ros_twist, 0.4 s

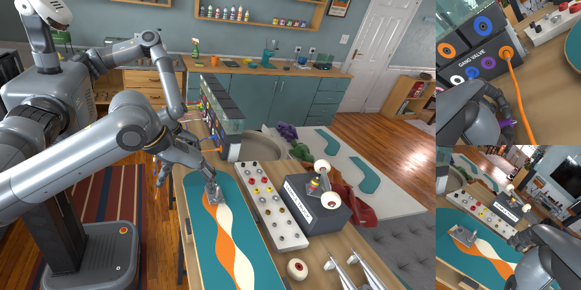R 444 -420 1175, 0 0 -100, 100 0 0, 96, tips 17 -13 122, 29 106 123, 6 107 125, -18 107 121. L 516 -2 934, 3 -9 -100, -96 -28 0, 1, tips 17 -33 107, 25 -56 108, 6 -45 64, -14 -43 57. Base. Camera 393 -826 1570, 24 79 -56, 97 -21 12

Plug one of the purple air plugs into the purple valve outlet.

right_twist: {linear: {x: 0.000, y: 0.000, z: 0.000}, angular: {x: 0.00, y: 0.00, z: 0.00}}
right_gripper: {position: 0.096}
right_thumb: {thumb_x: 0.000, thumb_y: 0.000, thumb_z: 0.000}
right_index: {index_x: 0.000, index_y: 0.000, index_z: 0.000}
right_middle: {middle_x: 0.000, middle_y: 0.000, middle_z: 0.000}
right_ring: {ring_x: 0.000, ring_y: 0.000, ring_z: 0.000}
left_twist: {linear: {x: 0.000, y: 0.000, z: 0.000}, angular: {x: 0.00, y: 0.00, z: 0.00}}
left_gripper: {position: 0.005}
left_thumb: {thumb_x: -0.002, thumb_y: 0.021, thumb_z: 0.005}
left_index: {index_x: 0.003, index_y: -0.032, index_z: 0.008}
left_middle: {middle_x: 0.000, middle_y: 0.003, middle_z: 0.021}
left_ring: {ring_x: 0.000, ring_y: 0.005, ring_z: 0.024}
cmd_vel: {linear: {x: 0.000, y: 0.000}, angular: {z: 0.000}}
